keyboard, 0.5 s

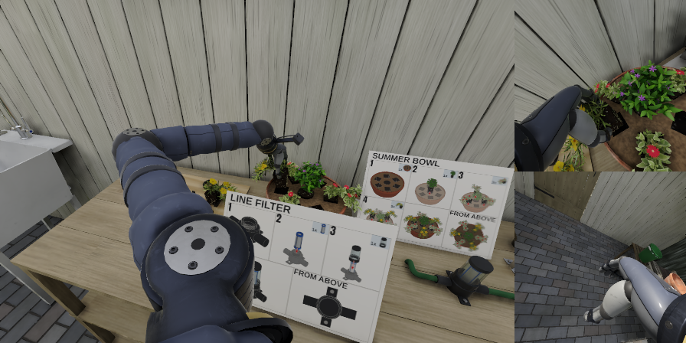R 406 282 -614, 2 100 5, 82 1 -57, 86, tips 15 -4 124, 21 97 126, 4 97 125, -13 98 122, -28 98 106. L 86 455 653, 14 99 -4, -33 1 -94, 49, tips 16 -18 123, 20 -81 125, 4 -82 125, -12 -78 122, -27 -79 109. Base. Head 70 35. Camera 650, 0 57 82, 100 0 0

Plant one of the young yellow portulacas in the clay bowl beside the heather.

L> d3 f32 w1 j1 x15
